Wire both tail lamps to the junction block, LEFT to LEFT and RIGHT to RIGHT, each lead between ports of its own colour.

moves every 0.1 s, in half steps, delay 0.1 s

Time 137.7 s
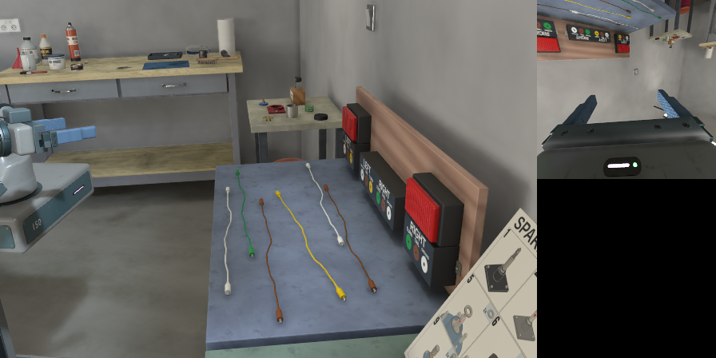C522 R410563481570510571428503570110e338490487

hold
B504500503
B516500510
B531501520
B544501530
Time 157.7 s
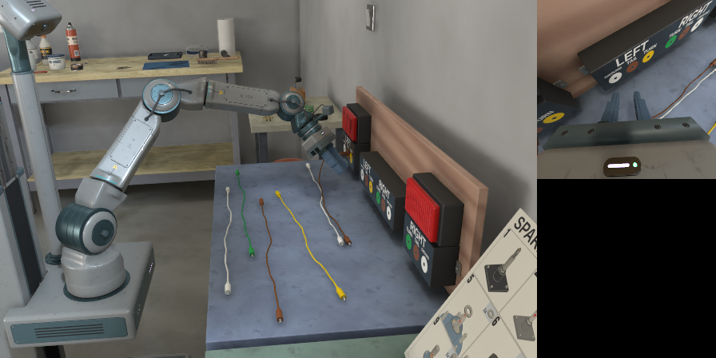C522 R549628579560572466450500413025e427575587

R490510391499536502500
R489510393499536502500
R489510393502536501500
R489510393502536501500
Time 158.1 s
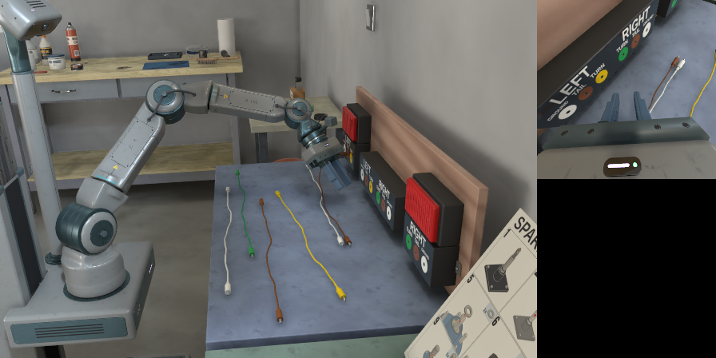C522 R547631556548573451429500430025e431576585

R489508393500536500500
R489510393500536500500
R489510393502538501500
R492508407502536501500
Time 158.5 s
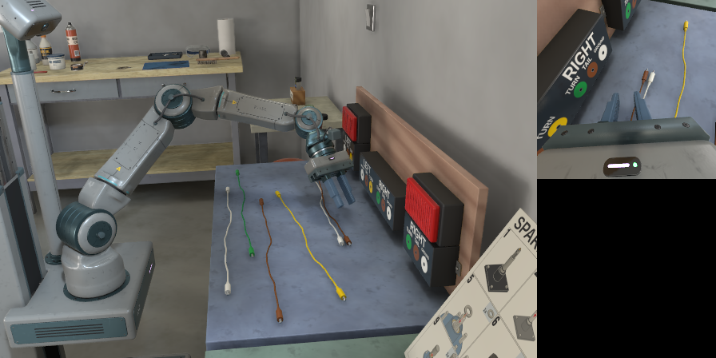C522 R544633532533574441412500452025e438578581

R493506422501536503500
R495504451500536500500
R500502476500532500500
R502500494500524500500
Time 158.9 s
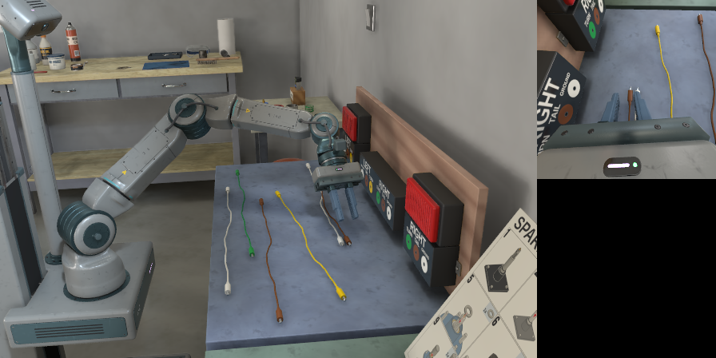C522 R543634518515574435403500477025e447584576

R501500498500516500500
R500500500500508500500
hold
hold
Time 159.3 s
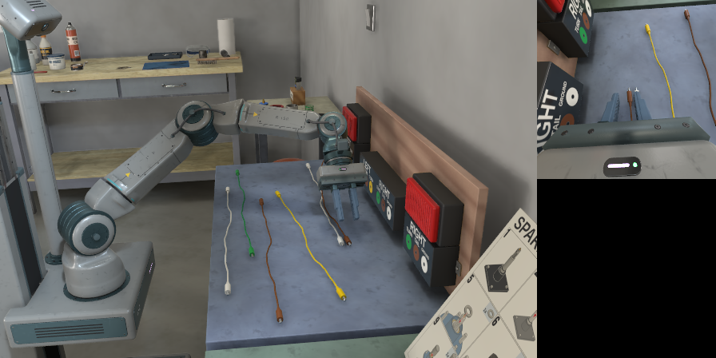C522 R543634517508575434401500487025e452588574

hold
R499510497
R500522493e504512508
R501534488
R502540487
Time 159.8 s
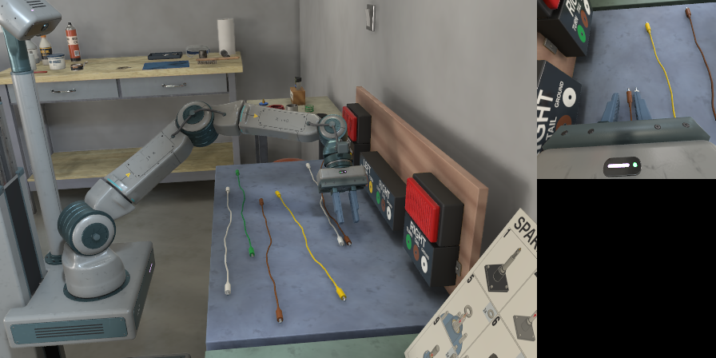C522 R543636517509575434401500487025e453589575

R502532487
R505522493
R506514499
R507510500
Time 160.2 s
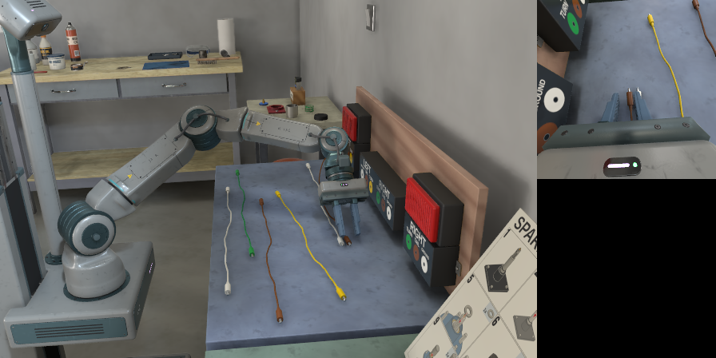C522 R544643514509574434401500487026e454592576

R506514502
R504516501500500500475
hold
hold
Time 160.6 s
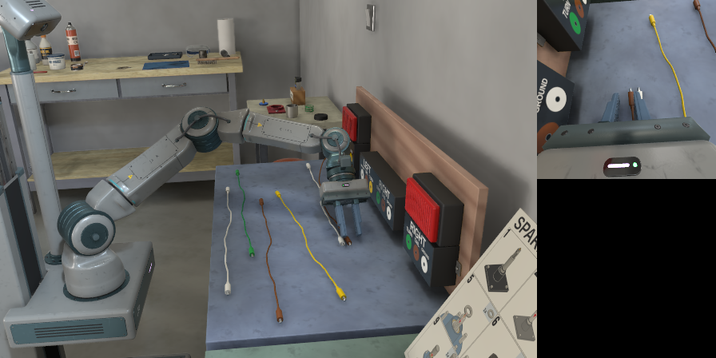C522 R545644515508574433401500487011e455593575

hold
hold
hold
hold
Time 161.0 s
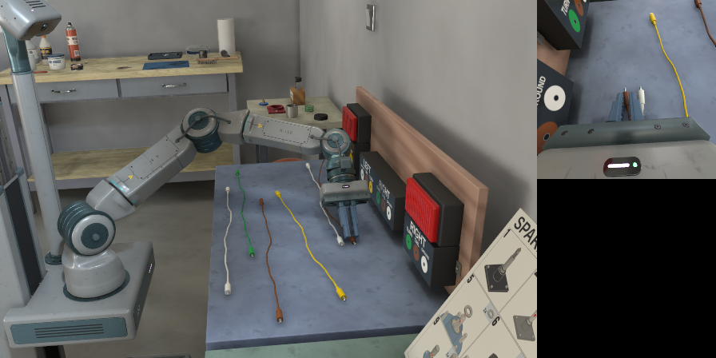C522 R545644515509574433401500487010e455593576

R501502498500500500500
hold
hold
hold
R500500500
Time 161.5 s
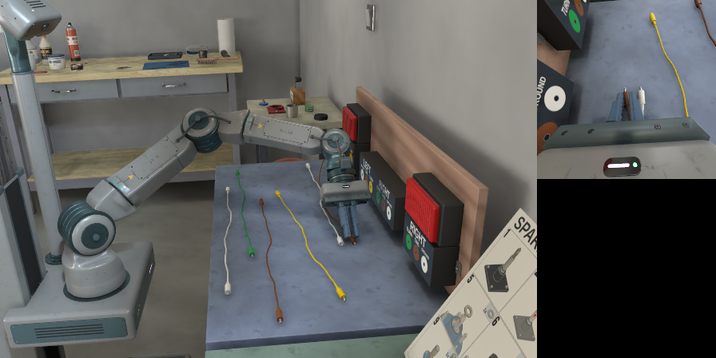C522 R545644515509574433401500487010e455593576

hold
hold
hold
R500500500500500500516
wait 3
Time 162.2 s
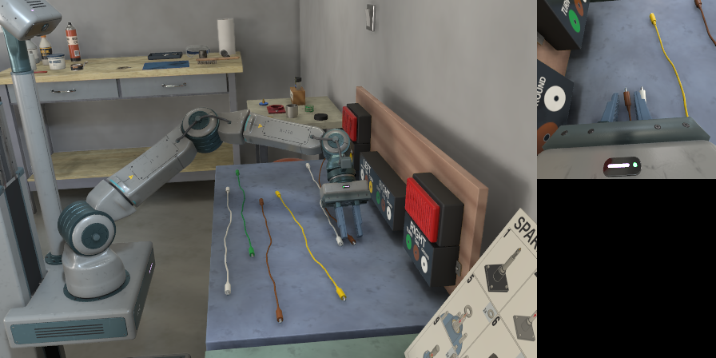C522 R545644515509574433401500487026e455593576

hold
R500498500
R499494502502500501500
R498480503
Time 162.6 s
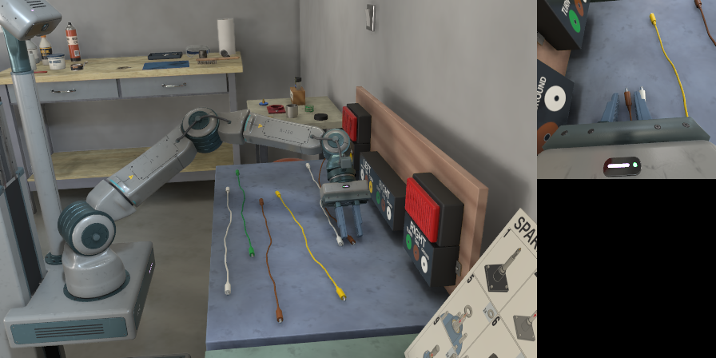C522 R545644515509574433401500487026e455593576

R498468506
R499462509
R499464509
R499472504
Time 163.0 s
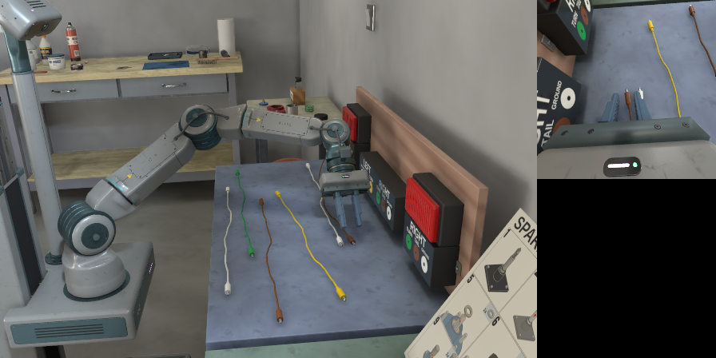C522 R545637516508574434401500487026e454591575

R501482503
hold
hold
hold
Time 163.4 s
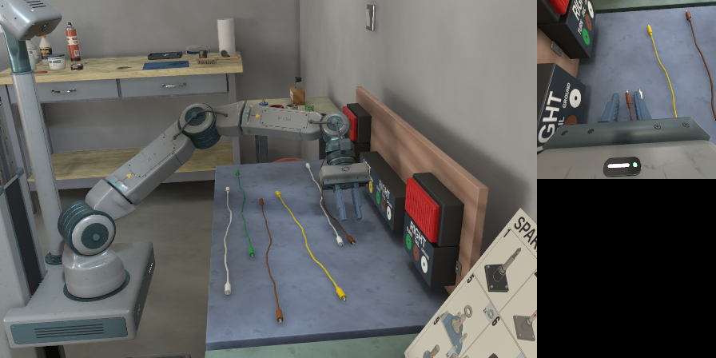C522 R545634517508574434401500487026e454590574

hold
hold
R499500502
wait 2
R500502500
R499510497500496500500
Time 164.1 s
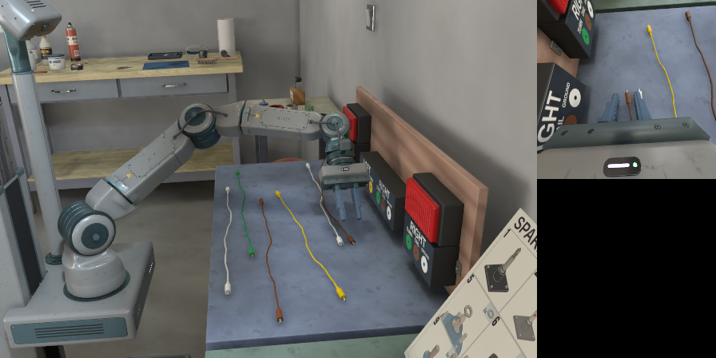C522 R545634517508574434401500487026e454590574

R500522493500494500500
R500532490500492500500
R501540488500490500500
R501538491500492500500
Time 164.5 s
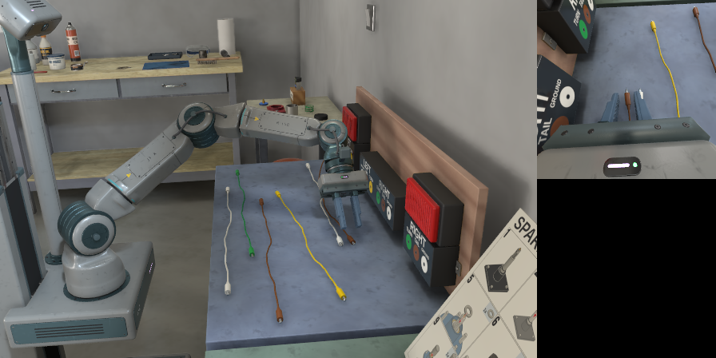C522 R545639515511574434402500483026e453590575

R499530494500496500500
R499520497
R498516499
R498518499502500501475
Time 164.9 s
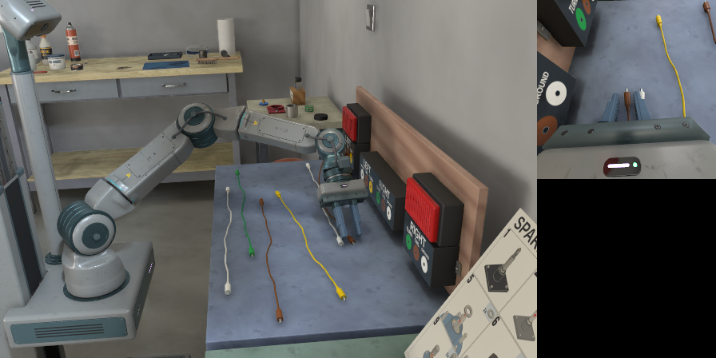C522 R545643515514574434402500479025e452590576

hold
hold
hold
hold
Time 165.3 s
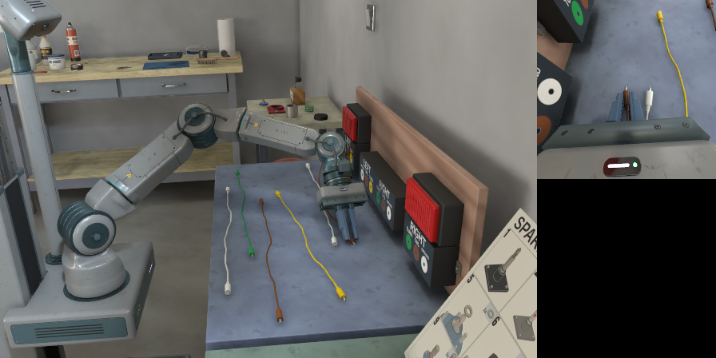C522 R545646515514574434402500479010e453591576

hold
R501488503500496500500
R502474511500490500500
R501454523501480498500
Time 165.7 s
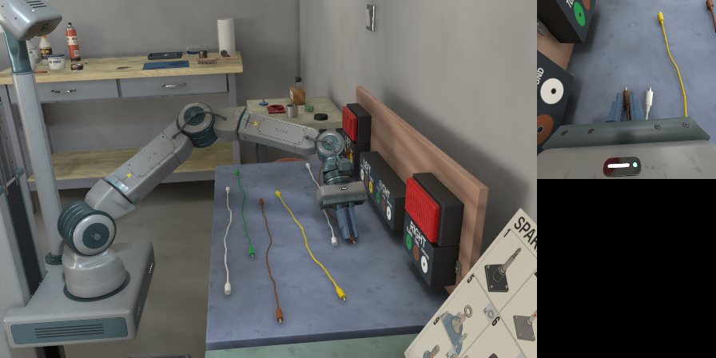C522 R545644515515574435403500477010e452590576

R500446534500474500500
R500452542500468500500
R502472550500464500500
R500482553500462500500
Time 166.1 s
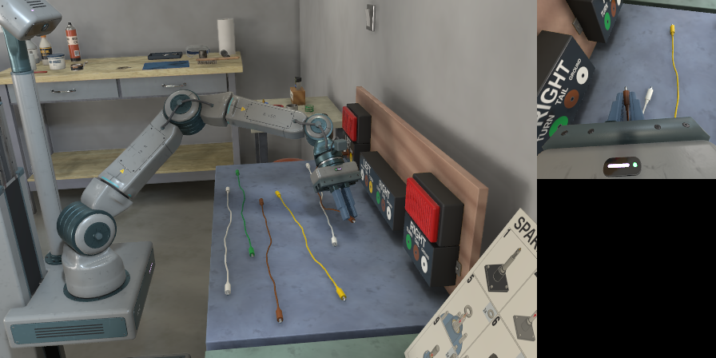C522 R545634523528574440410500457010e444581577

R500490556500462500500
R501492554500462500500
R500494556502462501500
R499494558502462501500
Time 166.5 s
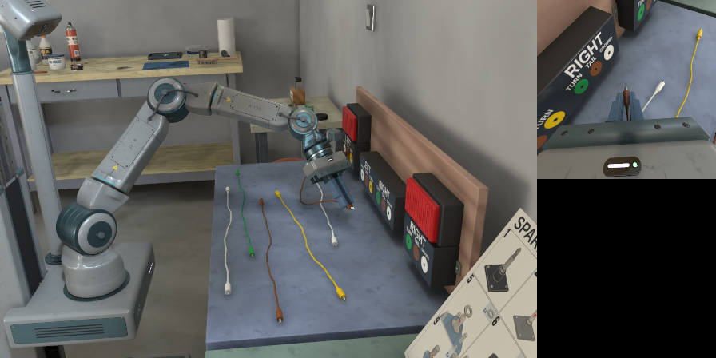C522 R545632535544574450425500433010e435573577

R499492558500462500500
R499492558501462498500
R497494557503462499500
R497494557502462501500
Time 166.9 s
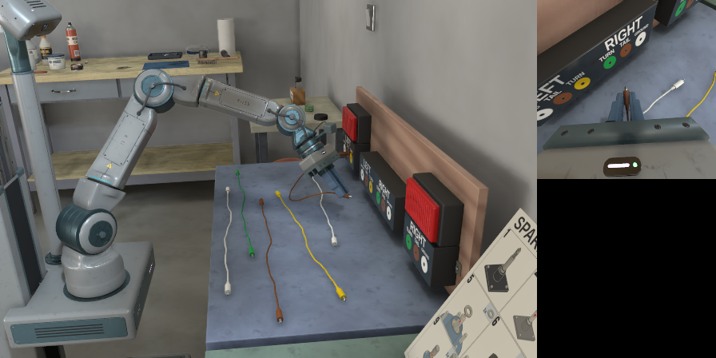C522 R545631548557575465447500415010e427566574

R498492559500462500500
R496492558500462500500
R497492557502462501500
R502498553502462501500
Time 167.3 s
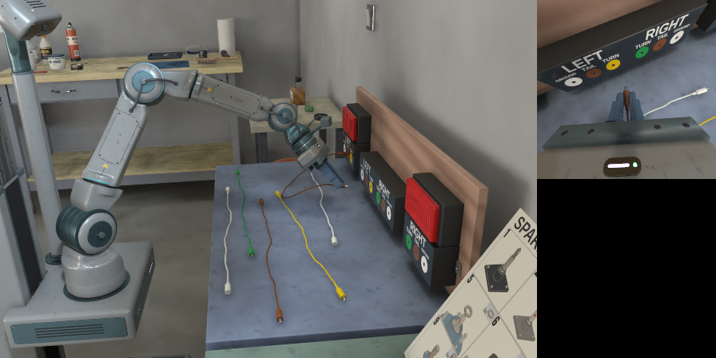C522 R544629560564575482474500404010e423560567

R510502546500464500500
R520510534500466500500
R531514519502472501500
R533514508502482501500
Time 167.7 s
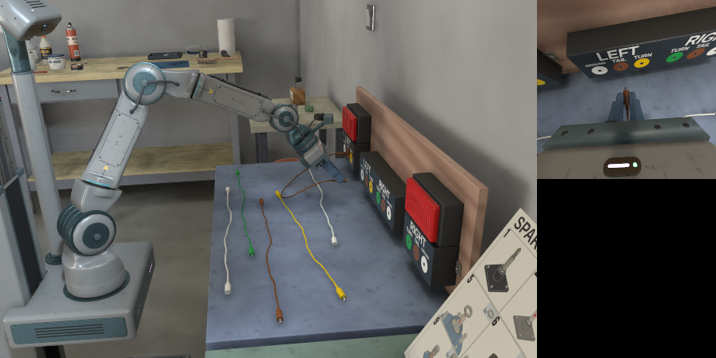C522 R548630569566575499500500400010e425558560

R525508505500488500500
R515502503
R507500500
hold
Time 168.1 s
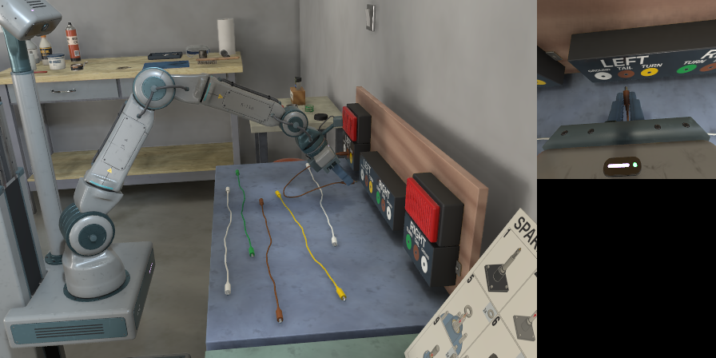C522 R552632570565575504507500400010e431560556

hold
hold
R506500499
R511498498
R517496497
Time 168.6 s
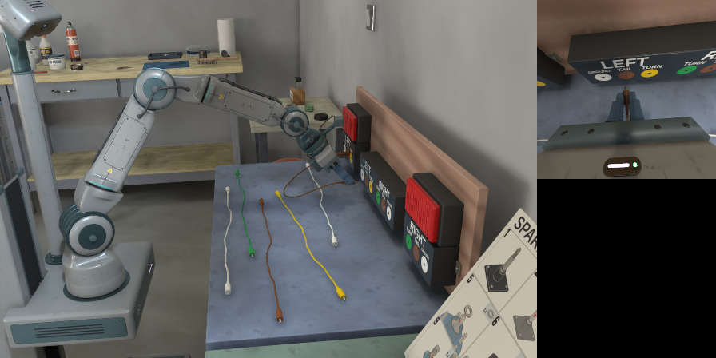C522 R553632570565576504507500400010e431561556

R520496499
R519498501
R516500501
R516498501499500497500
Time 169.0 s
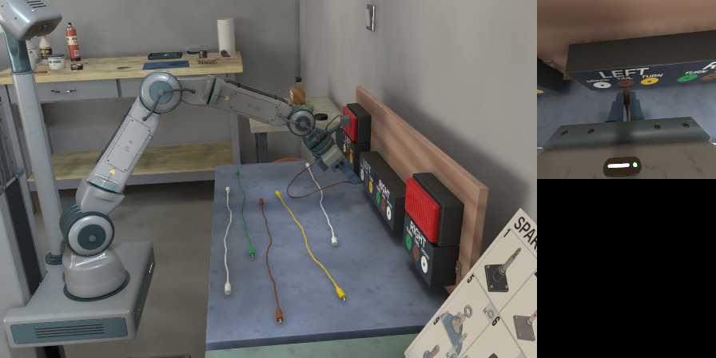C522 R557631570565576504507500400010e434563556

R517500500501500496500
R519500501501500496500
R526500501501500496500
R526500501501500496500
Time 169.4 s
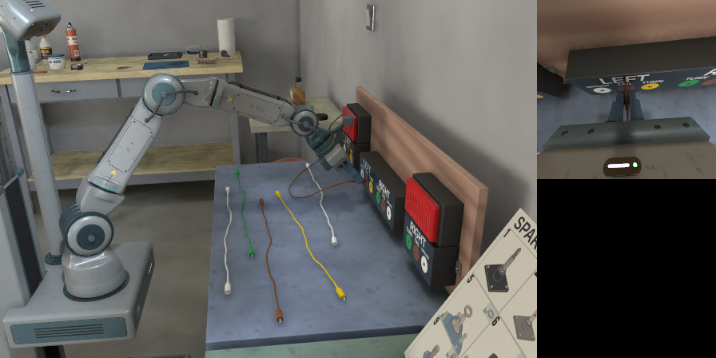C522 R559631570566575504507500400010e436564557

R528500502
R525500503500500493500
hold
hold
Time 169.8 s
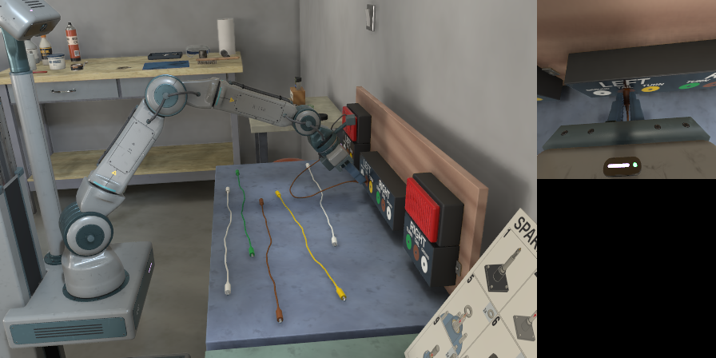C522 R561631570566575504507500400010e438565557

R512500501502500497500
R503500499500500500500
R499500497
R497502498500500500500
hold
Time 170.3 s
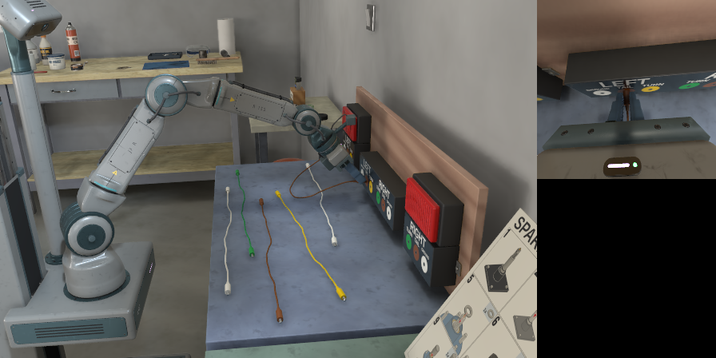C522 R561631570566575504507500400010e437565557

hold
R498500499500500500516
R501500498
R501500498
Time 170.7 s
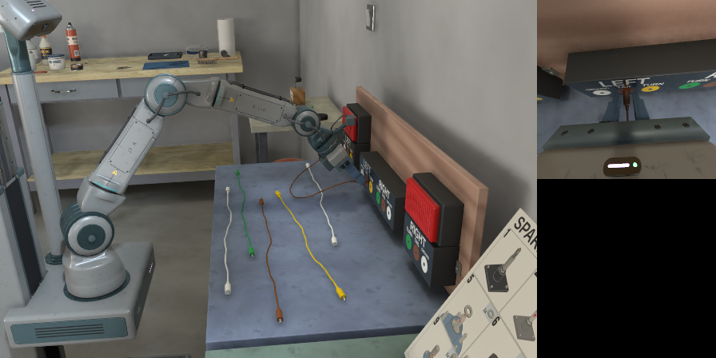C522 R561631570566575504507500400026e437565557

hold
hold
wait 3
R494490501500498500500
R488480504500494500500
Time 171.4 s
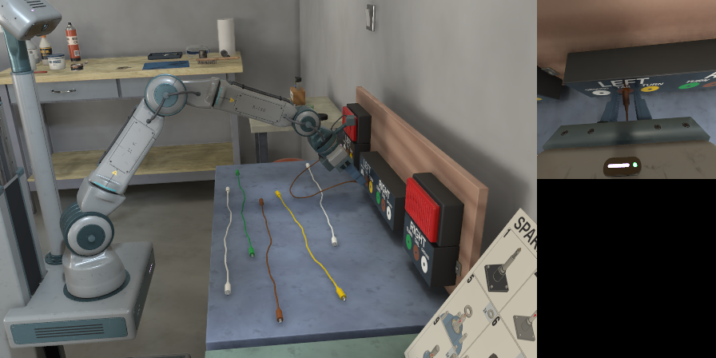C522 R561631570566575504507500400026e437565556

R479474512500486500500
R473476525500478500500
R472486544500470500500
R473498559501466498500
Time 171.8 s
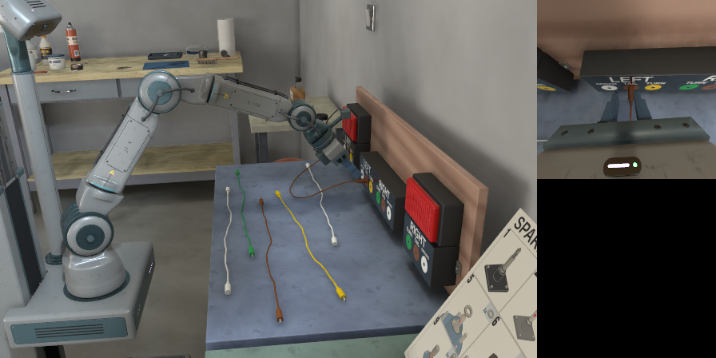C522 R557627573565575511517500401026e434561553

R474508569501464498500
R473510571501462498500
R474508572501462498500
R473510571501462498500
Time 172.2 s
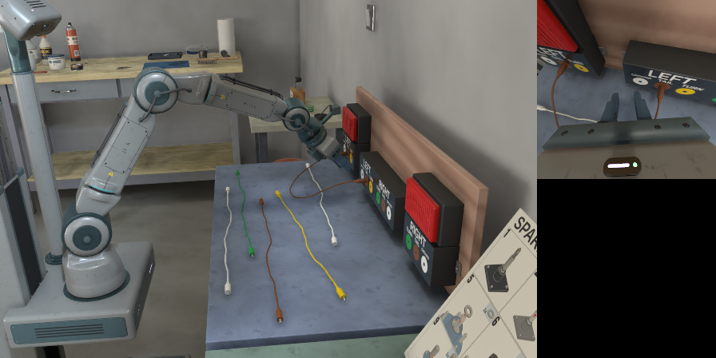C522 R551627587561574528542500409026e433560548

R473510571501462498500
R472510568503462499500e518510491
R471510570503462499500
R470508572501462498500
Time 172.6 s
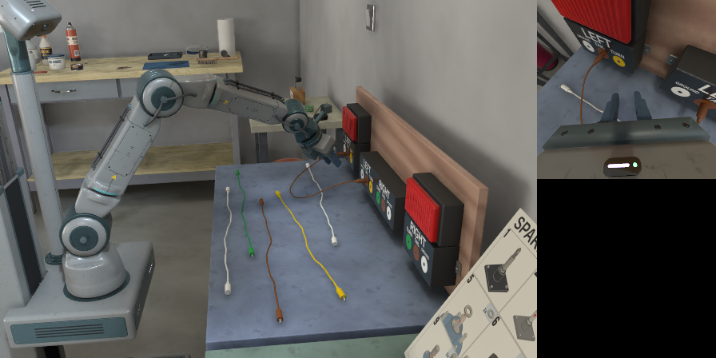C522 R545630602551573545566500425026e436561545

R472508568501462498500
R472510568503462499500
R470510567503462499500
R469510569503462499500
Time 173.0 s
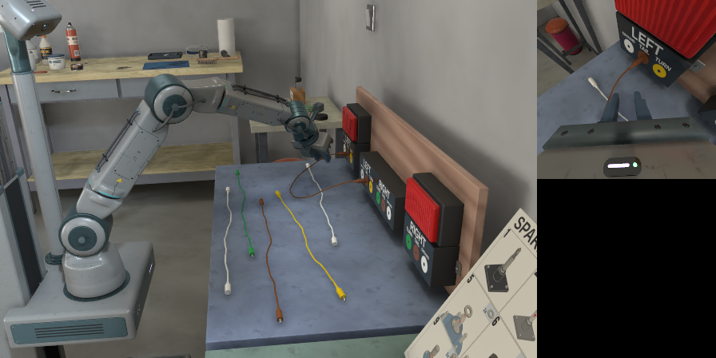C522 R539632618537572558585500447026e442565544

R469508569503462499500
R472510565503462499500
R474508558502462501500
R479508548502462501500
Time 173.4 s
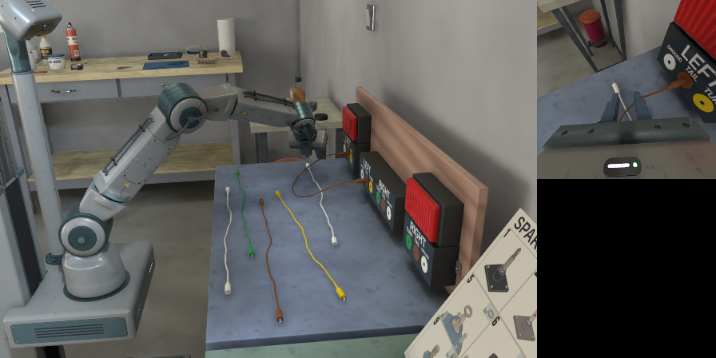C522 R532634632519571568596500473026e449572546

R486504531501464498500
R495502514501468498500
R499500504500476500500
R501502498500484500500
